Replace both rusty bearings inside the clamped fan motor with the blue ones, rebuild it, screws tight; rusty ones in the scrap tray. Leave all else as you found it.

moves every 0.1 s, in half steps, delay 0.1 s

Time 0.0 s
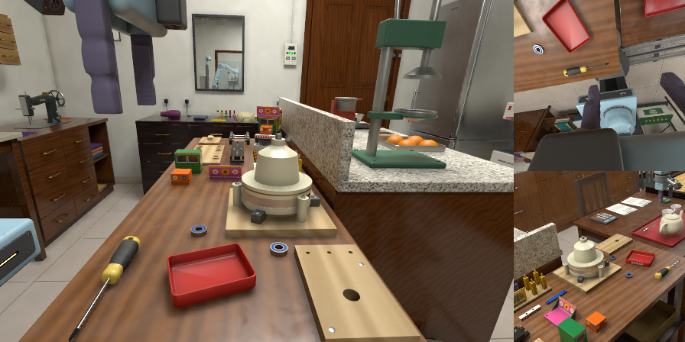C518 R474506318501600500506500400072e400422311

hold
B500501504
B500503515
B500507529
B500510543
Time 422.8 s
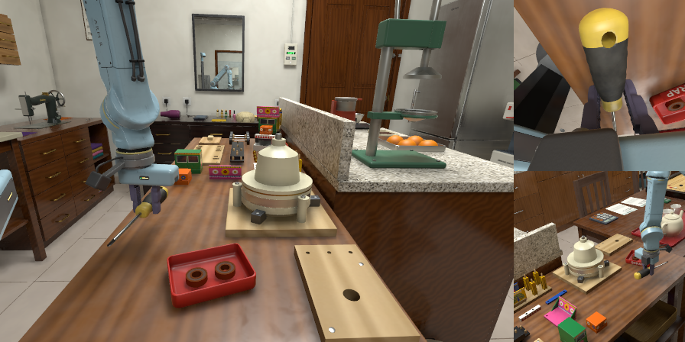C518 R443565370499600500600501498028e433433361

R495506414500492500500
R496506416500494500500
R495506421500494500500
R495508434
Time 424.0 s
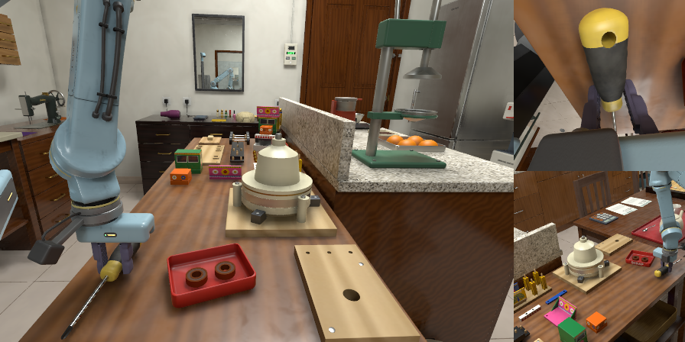C518 R442577343500600500600500505028e445445355

R500500500
hold
R500504500
R500508500
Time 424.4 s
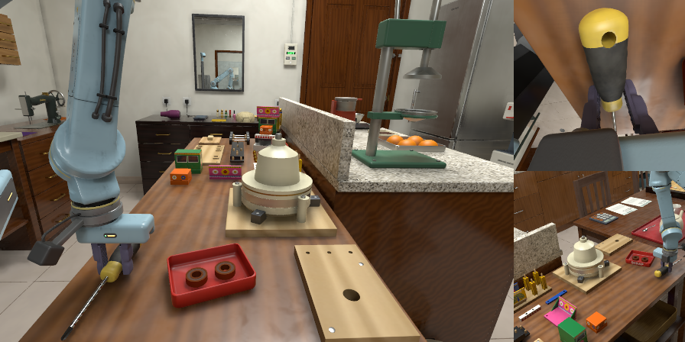C518 R442577343500600500600500505028e446445355

R500512500
R501512502
R501510502
R500500500
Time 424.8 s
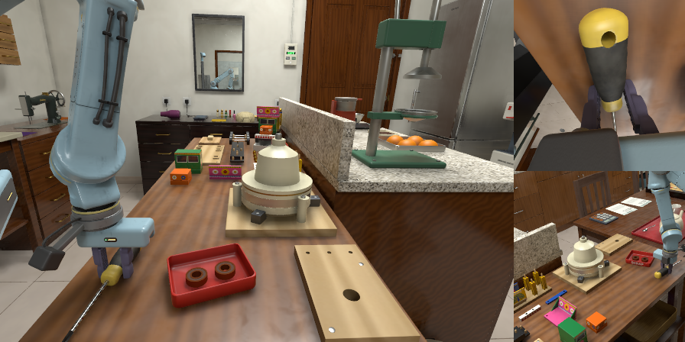C518 R442578343500600500600500505028e447447356

hold
hold
hold
hold
hold
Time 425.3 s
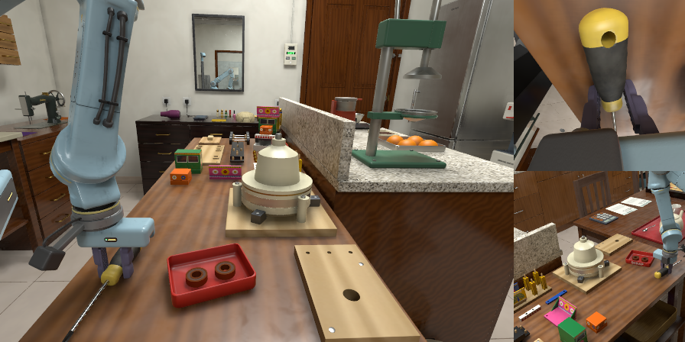C518 R442578343500600500600500505028e447447356

R502500499500500500512
hold
hold
hold
hold
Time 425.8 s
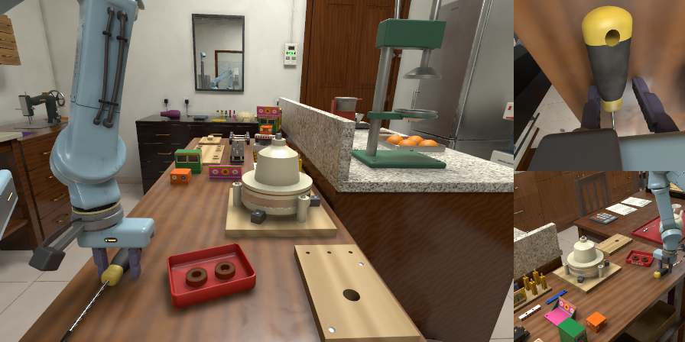C518 R442578343500600500600500505040e447447356

hold
R496498501
R493492501
R494468499
R499442498500500500515
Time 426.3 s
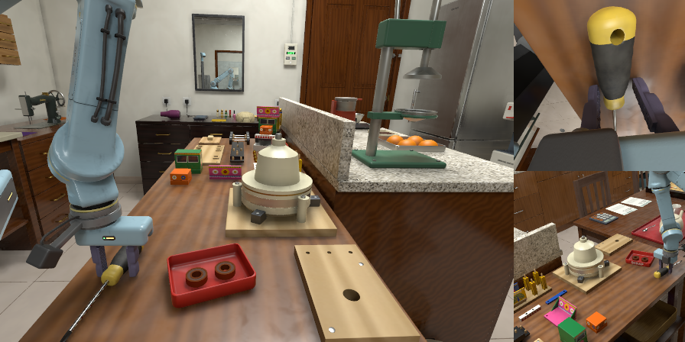C518 R441577343500600500600500505040e446446356

R500422500
R501412502501500502531
R503404500
R503406497500500500512
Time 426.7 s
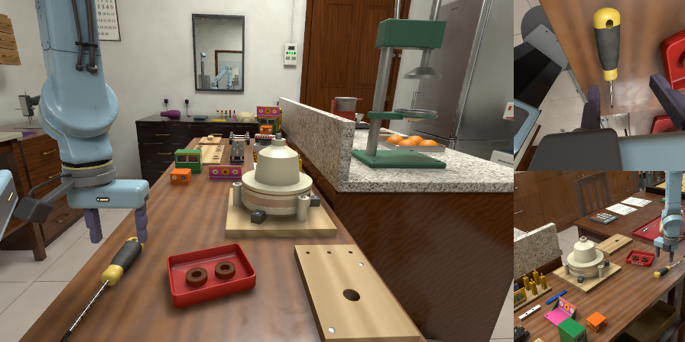C518 R441557343500600500600500505071e429425338

R503410500e411440425
R501418502e416452447
R503434500e432466467
R503454500501500502500e452480482
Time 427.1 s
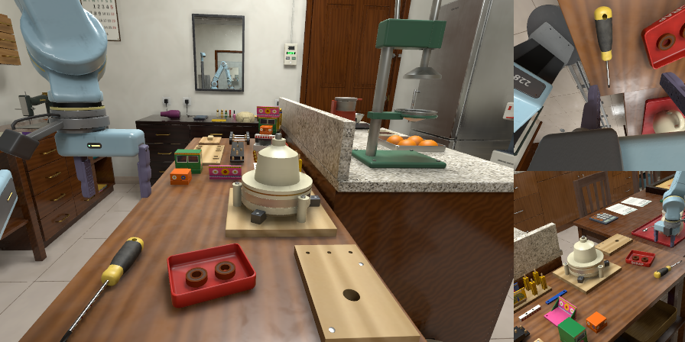C518 R442539343500600499600500505072e411414326

R501478502
R501494502
hold
hold
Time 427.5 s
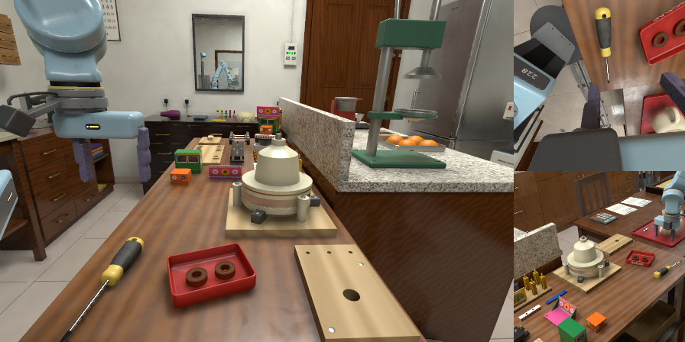C518 R442536343500600500600500505072e407413326

hold
hold
hold
hold
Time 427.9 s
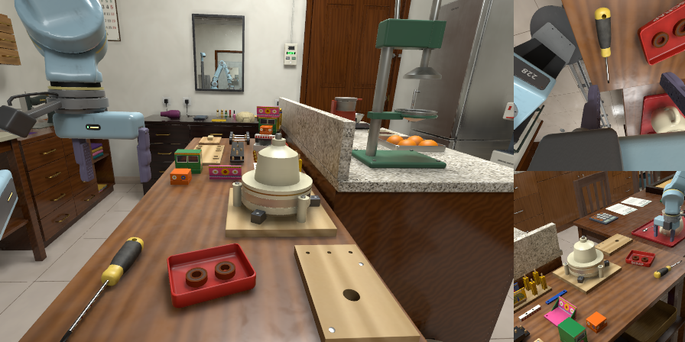C518 R442536343500600500600500505072e408413325

hold
hold
hold
hold
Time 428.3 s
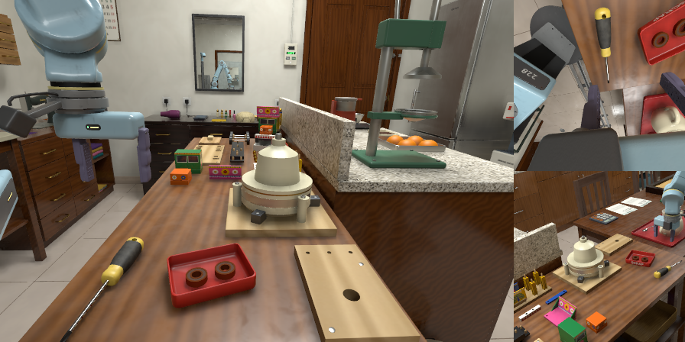C518 R442536343500600500600500505072e408413325

done
